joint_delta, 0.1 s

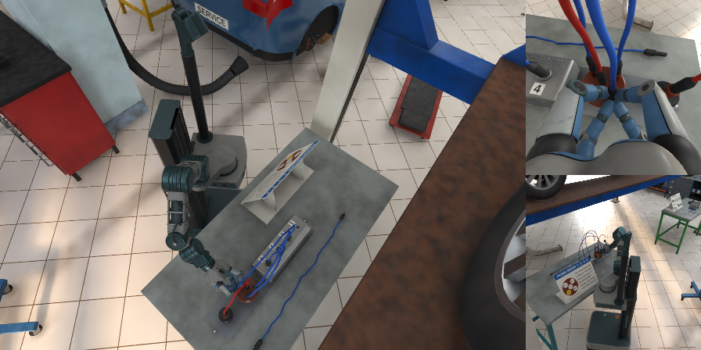R joints 124 -35 34 107 -39 10 89, 190 -593 96, 63 -33 -70, -76 -43 -48, 11, tips 0 -21 155, 16 0 153, 0 9 149, -9 0 150. Torso joints 586. Base. Camera 264 -809 1363, 1 52 -86, 100 6 4

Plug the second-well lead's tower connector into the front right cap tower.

R495501510497510504501489t500524486i470500478m500480484r522500484 B500500500
